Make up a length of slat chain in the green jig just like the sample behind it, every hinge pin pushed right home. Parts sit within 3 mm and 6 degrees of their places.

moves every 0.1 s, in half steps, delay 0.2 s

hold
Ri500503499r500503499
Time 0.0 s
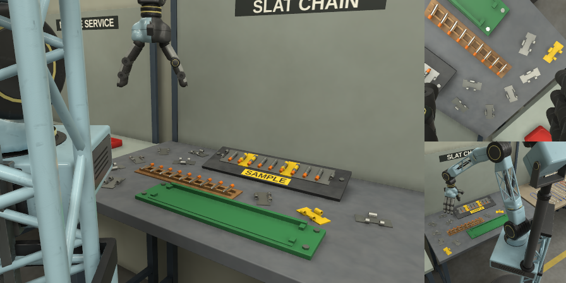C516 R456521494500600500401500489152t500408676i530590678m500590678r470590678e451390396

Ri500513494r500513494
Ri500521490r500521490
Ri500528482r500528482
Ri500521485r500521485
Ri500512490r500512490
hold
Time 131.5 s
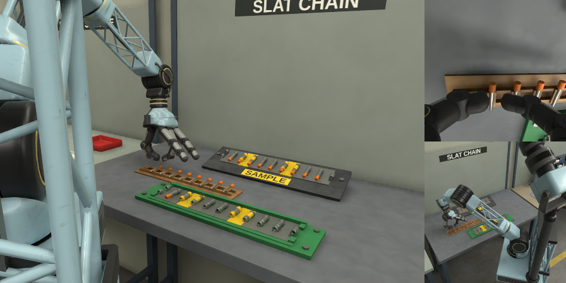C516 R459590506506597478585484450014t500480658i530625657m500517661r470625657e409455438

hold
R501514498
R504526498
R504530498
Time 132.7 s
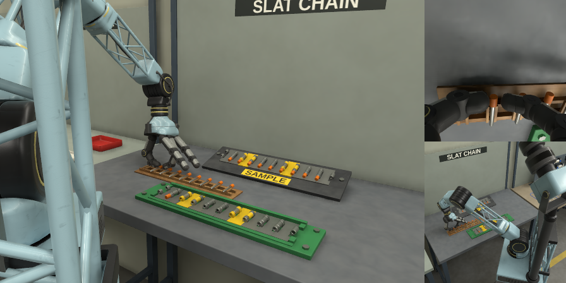C516 R460596505506597478585484450014t500480658i530625657m500517661r470625657e410458441

Rt500505500
Rt500505500m500494500
Rt500500499m500497498
Rt500506496i500495504m500488493r500497503
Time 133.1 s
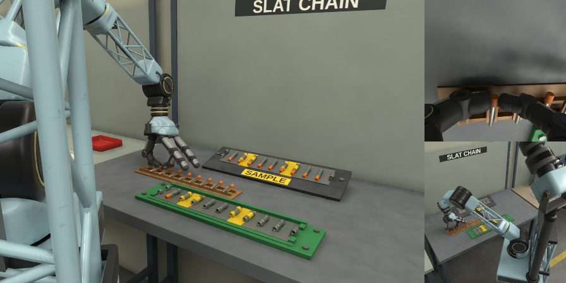C516 R459596505506597478585484450006t500484658i530625657m500513661r470625657e410458441

Rt500511492i500493506m500480486r500493506
Rt500515490i500493506m500477484r500493506
Ri500492506r500492506
Rt500515491i500492506m500477485r500492506
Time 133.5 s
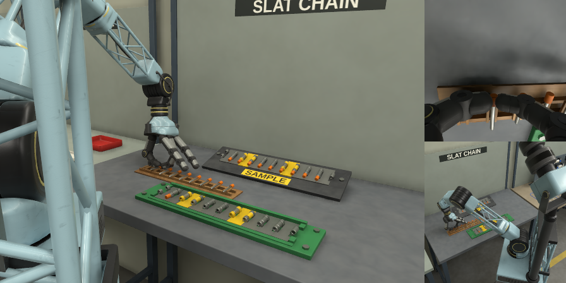C516 R459596505506597478585484450002t500485657i530620661m500510659r470621661e410458441

Ri500492506r500492506
Ri500492505r500492505
Ri500492505r500492505
R500494500i500492505r500493504
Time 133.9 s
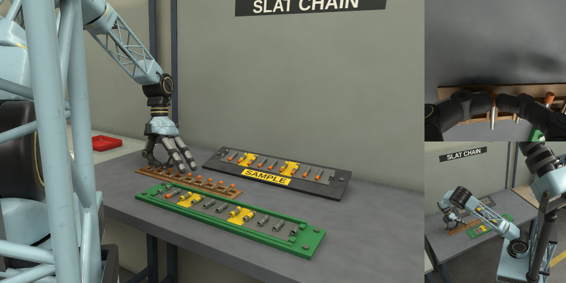C516 R460596505506597478585484450002t500485657i530611667m500510660r470612667e410458441

R500476500i500492505r500492504
R501460491501496498500i500492504r500493504
R504452471501486498500r500494503
R509456450501470498500r500494503
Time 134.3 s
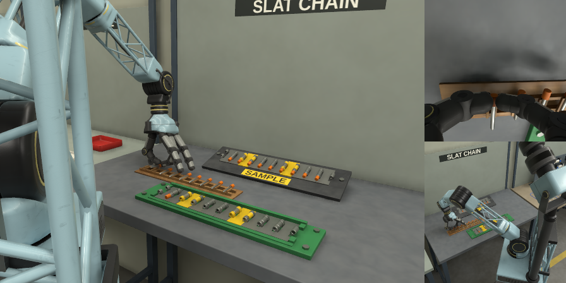C516 R460593505506597478585484450002t500485657i530602673m500510660r470602673e410457440

R512468435501448498500i500496501r500496501
R513480430504430498500
R509490435504420498500r500498501
R509494440502418497500
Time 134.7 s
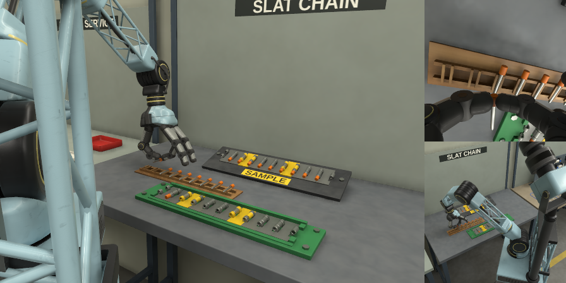C516 R462585494512598483596484476002t500485657i530596676m500510660r470596676e409446430

R510498441501420498500
R509500440503420500500
R510498441504420501500
R511498444504424501500
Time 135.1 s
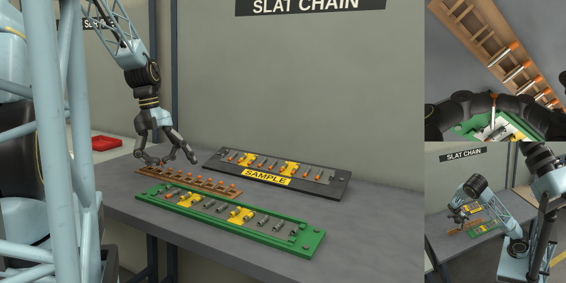C516 R464584482520598495592483534002t500485657i530594676m500510660r470595676e414433416

R512500449503430502500
R511500454502436501500
R510500458502442501500
R508498461500448503500e548480460
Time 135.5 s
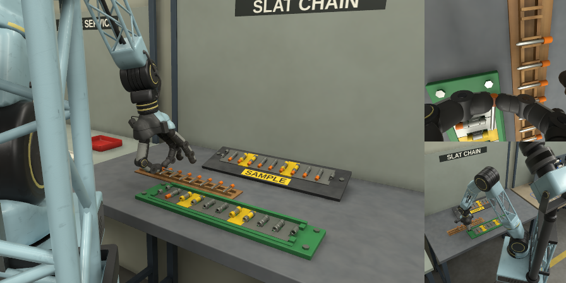C516 R466584471518598509561481577002t500485657i530594676m500510660r470594677e425424403

R508498464500452503500e540484465
R507500466500454503500e538488468
R506500467500454503500e536490470
R508500469500456503500e537490472
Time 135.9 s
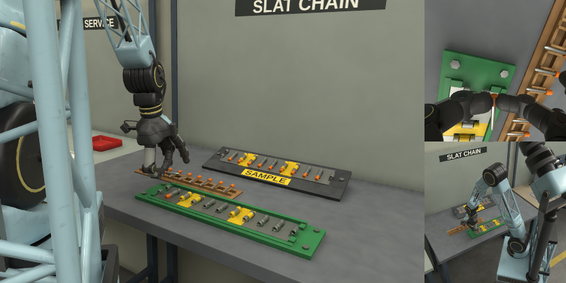C516 R468584463512598516527481594002t500485657i530594676m500510660r470594677e435419394

R508500469500456503500e537492472
R508500469500456503500e537494475
R508500469500456503500e535496476
R506500470500454503500e531496478
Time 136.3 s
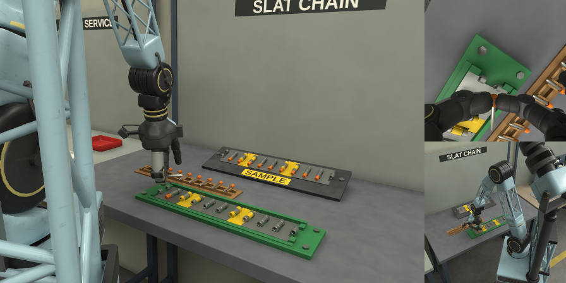C516 R469584456504598520496481598002t500485658i530594676m500510660r470594677e442417388

R508500469499454504500e526498481
R508500469499454504500e526498484
R509502467499452502500
R510502465499450502500
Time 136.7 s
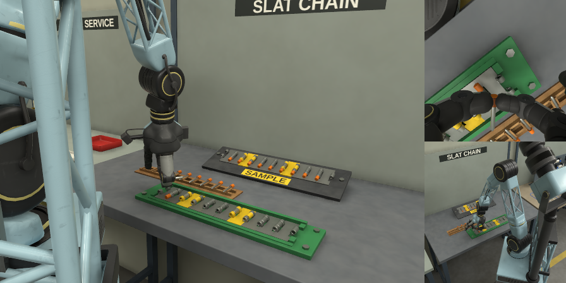C516 R471584449496598520464480591002t500485658i530594676m500510660r470594677e449416383

R509506457498444503500
R511510447498438503500
R513518440498444503500
R513530443499460502500
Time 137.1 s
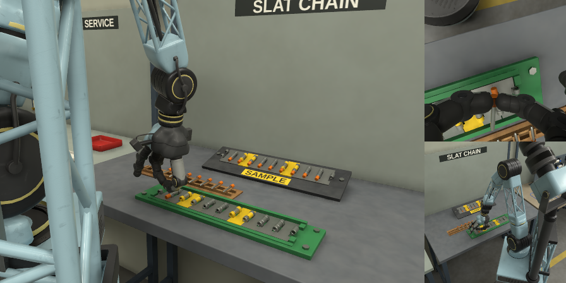C516 R472585441487598516432480571002t500485658i530594676m500510660r470594677e455416380

R509536457499478502500
R503536478
R500526493
R500512500
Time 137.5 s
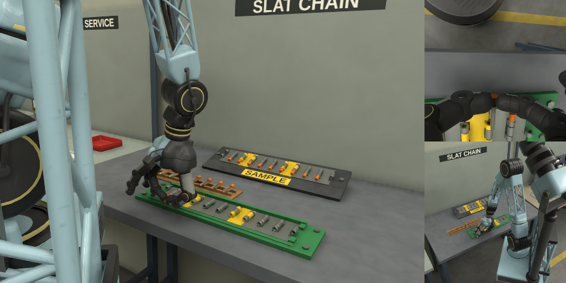C516 R474591430482598511417479551002t500485658i530594676m500510660r470594677e464418379

hold
R500500500
R500500500
hold
R502502504496500502500
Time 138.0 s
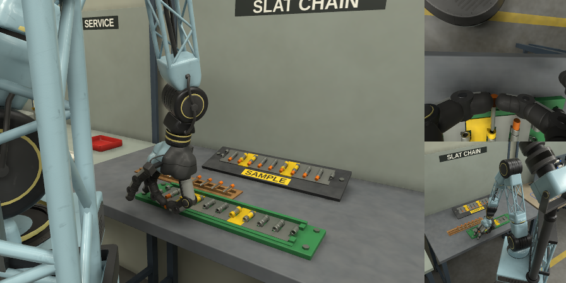C516 R474594430482598511417479551002t500485658i530594676m500510660r470594677e467420382

R503502507
R505502511
R504500505
hold
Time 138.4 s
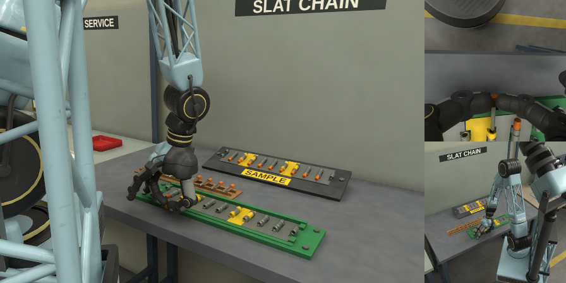C516 R475594431481598509417479552002t500485658i530594676m500510660r470594677e467420383

hold
hold
R502500504
R506500509
R510500517
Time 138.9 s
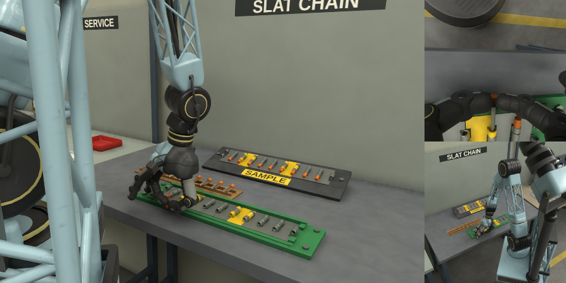C516 R475594432481598509417479552002t500485658i530594676m500510660r470594677e468420384

R512500521
R514500522
R514498522
R512498518
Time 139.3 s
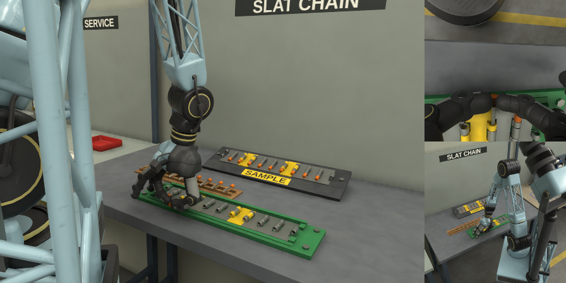C516 R477594435481598509417479552002t500485658i530594676m500510660r470594677e468421385

R510500514
hold
R502500501
hold
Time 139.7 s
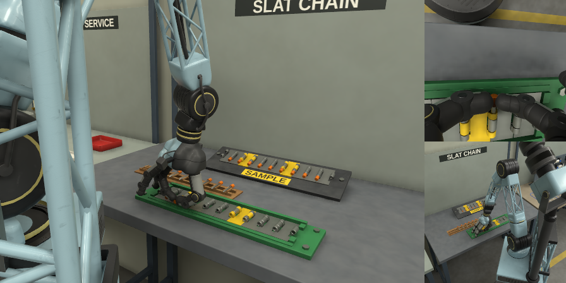C516 R480594439481598509417479552002t500485658i530594676m500510660r470594677e469422387

hold
Rt500508496m500487493
Rt500500501m500499500
Rt500499500m500501500
hold
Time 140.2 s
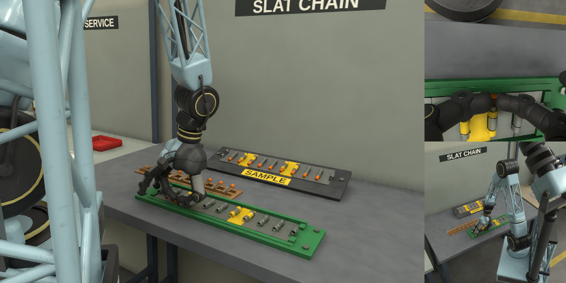C516 R480594439481598509417479552002t500485658i530594676m500510660r470594677e469422387

Rt500499499
Rt500498500i500502499m500502500r500502499
Rt500496500i500504498m500505500r500504498
Ri500505498r500505497
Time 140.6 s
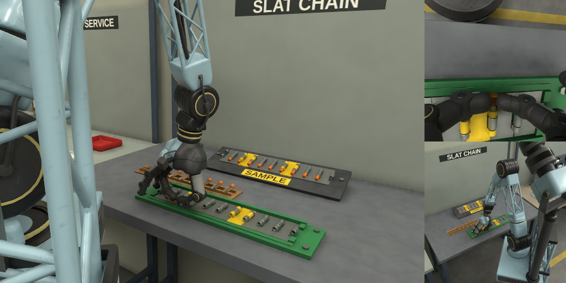C516 R480594439481598509417479552004t500484658i530594676m500511660r470594677e469422387

Ri500509496r500509496
hold
hold
Rt500499500r500501499
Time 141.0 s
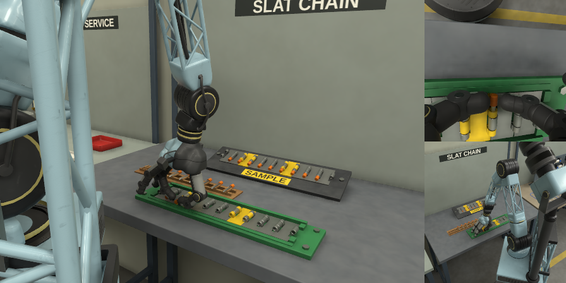C516 R480594439481598509417479552011t500481658i530599674m500516660r470599674e469422387

R496500495
R488500486
R480500483t500499501
R476498485
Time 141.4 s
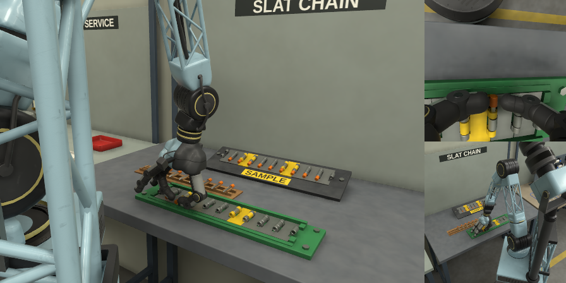C516 R479594438481598509417479552013t500480657i530604672m500516660r470604672e469422387

R478498497
R481498506i500504498r500504498
R490500515t500501500i500512492r500512492
R499500519i500515490r500515490
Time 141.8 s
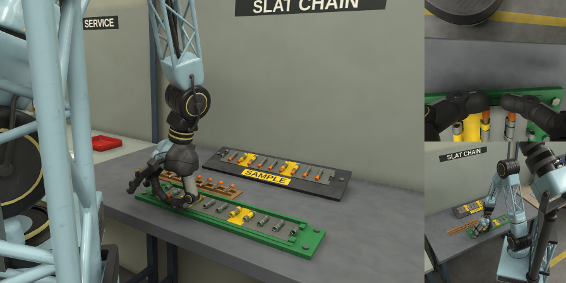C516 R475594436481598509417479552013t500480658i530604671m500516660r470604672e467421386

R506500516i500514490r500514490
R508500513t500501500i500510493r500509493
R507500507i500506495r500505495
hold
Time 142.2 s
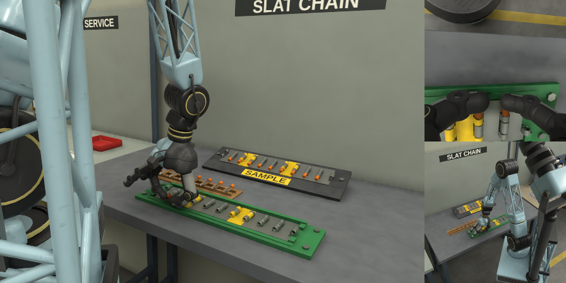C516 R474594439481598509417479552012t500481658i530619661m500516660r470620661e467422387

Rr500504496
Rr500503498
Rr500503498
R500498500t500499500m500501500r500505496
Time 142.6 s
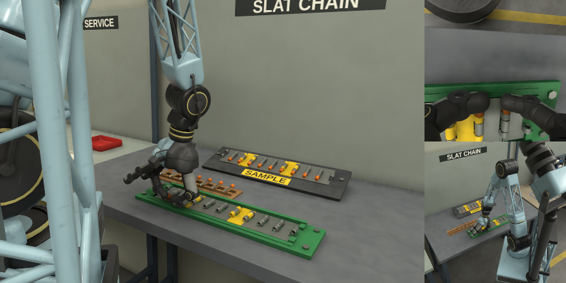C516 R475594440481598509417479552012t500481658i530623658m500516660r470619662e467422388

R498494496i500501499r500503497
R497484498
R496470502
R496462519500512500500
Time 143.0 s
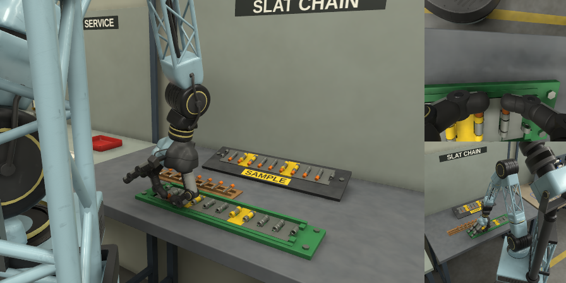C516 R475593439481598509417479552013t500481658i530624657m500517660r470623658e467422387

R495464545500532500500
R493474559501552498500
R492486553501566496500
R494492543502570497500
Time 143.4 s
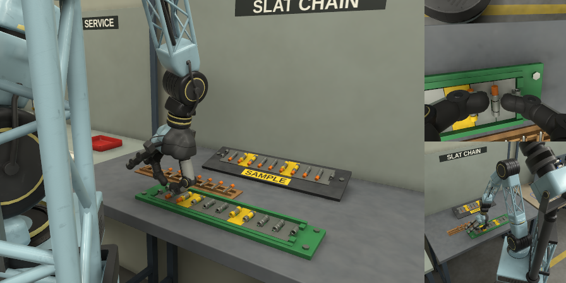C516 R474586446483598512426479564014t500480658i530625657m500517660r470624657e461419384

R494494535502562497500
R496498529502554497500
R494498525501550496500
R495498524501548496500
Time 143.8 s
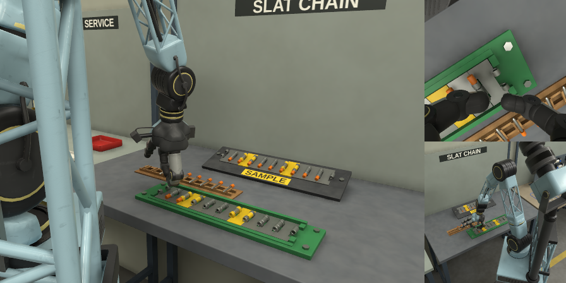C516 R473584455493598518464480591014t500480658i530625657m500517660r470624657e452418387

R494498525501546496500e463504518
R495500524500546497500e469504520
R497500525500548497500e468506521
R496500527500548497500e464508523
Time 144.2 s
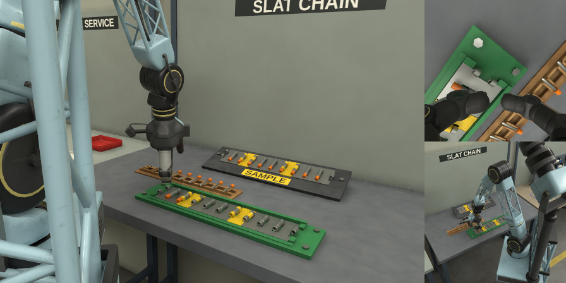C516 R472584460502598519497481598014t500480658i530625657m500517660r470624657e444418390

R496500527498548496500e461510527
R496500527498548496500e460512528
R495500528500548497500e462512529
R495500528498550499500e458516531
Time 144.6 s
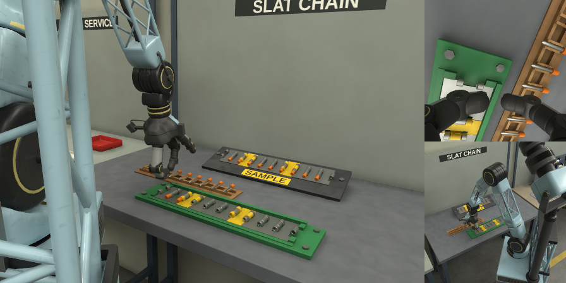C516 R471584465511598516531481593014t500480658i530625657m500517660r470624657e437420395

R496500529497552498500e450520536
R494502533495562497500e439528545
R494500540495572497500e432534554
R495500545497578498500
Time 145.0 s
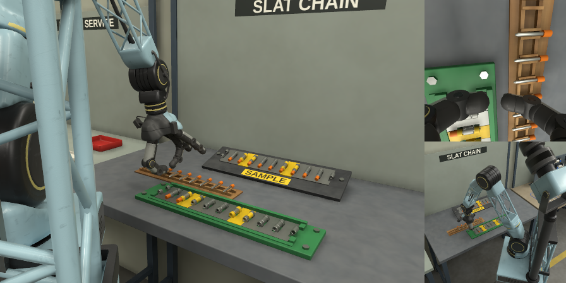C516 R471584471517598509564482575014t500480658i530625657m500517660r470624657e428423402

R496500547497582498500
R496502547494584498500
R496502547493584500500
R497504549494582501500
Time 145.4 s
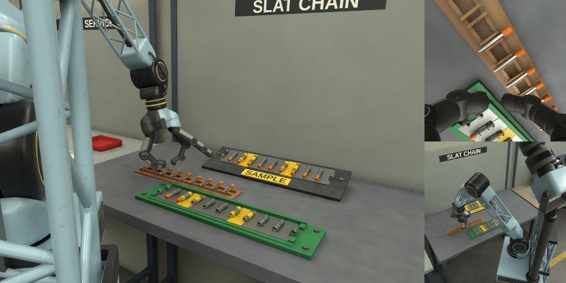C516 R470584480519598495595483527014t500480658i530625657m500517660r470624657e415432414

R498504550496582502500
R498508558496572502500
R497516566499556502500
R498522555499534502500
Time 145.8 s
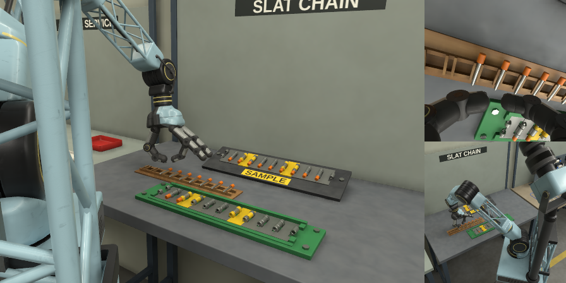C516 R468585491511598481593483468014t500480658i530625657m500517660r470624657e408444428

R499526529
R499520509502502501500
R499510502
hold
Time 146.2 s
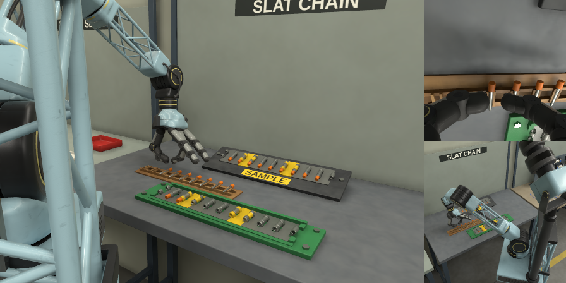C516 R468590500506597478585483450014t500480658i530625657m500517660r470624657e409455438

hold
R500502500
R501512498
R503524500
R503528500500502500500
